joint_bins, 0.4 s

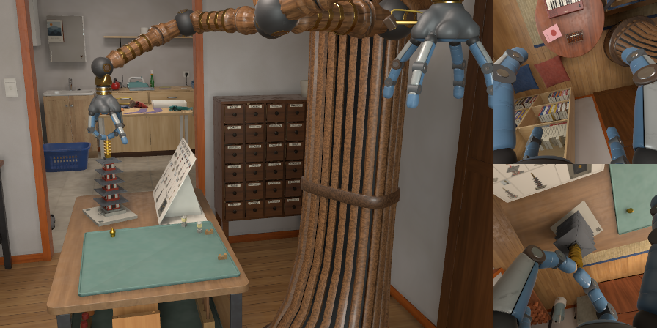R joints 91 92 -115 89 93 -65 -1, 480 -748 322, 0 0 -100, 100 -4 0, 2, tips 0 -11 162, 141 0 161, 0 11 162, -142 0 160. L joints -15 89 74 117 -96 -105 -13, 471 564 607, 0 0 -100, 0 -100 0, 195, tips 0 110 179, 110 0 179, 0 -110 179, -110 0 179. Torso joints 599. Base. Camera 1467 983 721, -69 -67 -25, -70 72 1

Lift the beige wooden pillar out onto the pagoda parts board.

128 129 129 129 128 127 128 0 128 129 128 121 128 133 128 128 128 136 128 133 128 128 128 128 128 128 128 255 128 128 128 128 128 128 128 128 128 128 128 128 128 128 128 128
